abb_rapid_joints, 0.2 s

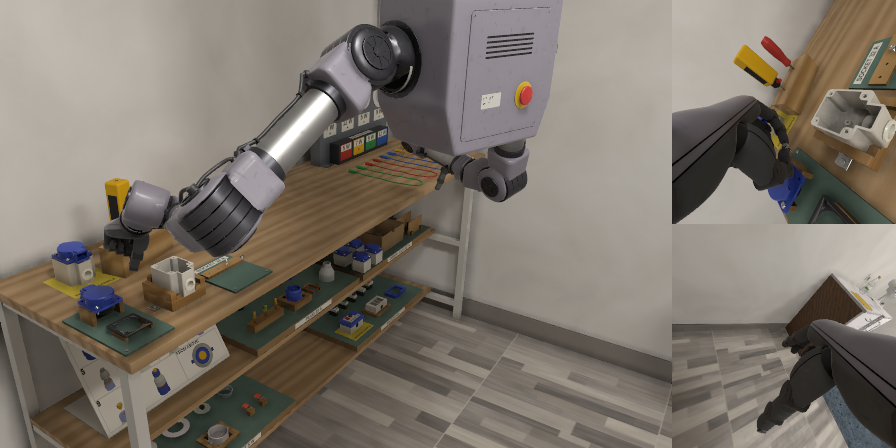R joints 9 15 93 -22 -115 110, 392 -466 871, 4 -2 -100, -50 -87 0, 96, tips 15 -12 123, 26 105 124, 5 106 125, -16 106 122, -40 102 103. L joints -27 58 108 26 -32 20, 425 514 887, 16 18 -97, -98 16 -13, 0, tips 16 -36 108, 22 -56 110, 5 -43 71, -11 -41 63, -27 -38 57. Torso joints 499. Base. Camera -721 856 1455, 73 -56 -39, -61 -79 1
T_ROB_R: MoveAbsJ [8.8,14.6,92.8,-21.7,-115.2,109.5], vmax, fine, tool0;
T_ROB_R: g_MoveTo 96.0;
T_ROB_R: Set_thumb [15.0,-12.1,123.1];
T_ROB_R: Set_index [25.9,105.4,124.4];
T_ROB_R: Set_middle [5.0,106.3,125.3];
T_ROB_R: Set_ring [-16.1,106.2,121.7];
T_ROB_R: Set_little [-39.7,102.0,103.2];
T_ROB_L: MoveAbsJ [-26.7,57.8,108.0,25.8,-32.4,20.3], vmax, fine, tool0;
T_ROB_L: g_MoveTo 0.0;
T_ROB_L: Set_thumb [15.6,-35.9,107.8];
T_ROB_L: Set_index [21.7,-55.9,109.8];
T_ROB_L: Set_middle [5.0,-43.5,71.3];
T_ROB_L: Set_ring [-11.4,-40.9,63.4];
T_ROB_L: Set_little [-27.1,-37.6,57.3];
Set_torso [498.8];
Set_base [0.0,0.0,0.0];

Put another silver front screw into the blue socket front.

T_ROB_R: MoveAbsJ [8.8,14.7,92.8,-21.8,-115.2,109.5], vmax, fine, tool0;
T_ROB_L: MoveAbsJ [-26.6,56.3,101.0,29.7,-25.6,12.2], vmax, fine, tool0;
T_ROB_L: Set_thumb [16.0,-37.5,107.2];
T_ROB_L: Set_index [21.6,-54.5,109.2];
T_ROB_L: Set_middle [5.0,-43.5,71.7];
T_ROB_L: Set_ring [-11.3,-41.0,63.4];
T_ROB_L: Set_little [-27.0,-37.6,57.7];
